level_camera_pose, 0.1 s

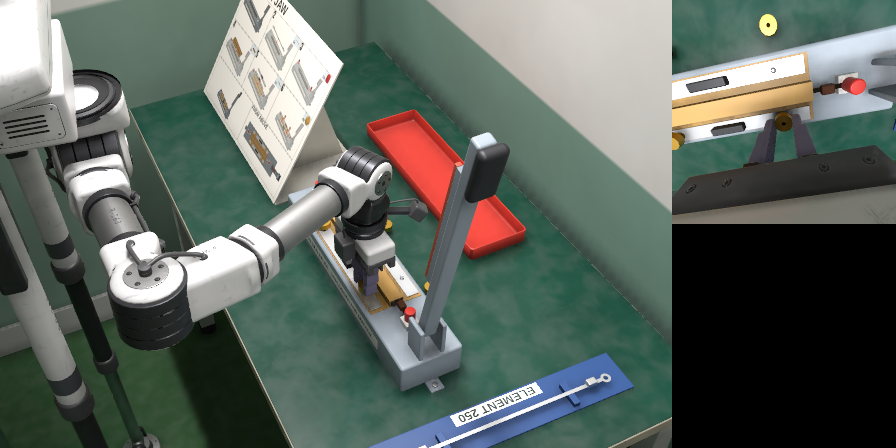R 15 965 888, 0 100 0, 45 0 -89, 23. Base. Camera 1055, -2 69 73, 100 3 0
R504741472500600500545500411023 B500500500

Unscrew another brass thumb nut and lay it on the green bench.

R504741472500600501560500420038
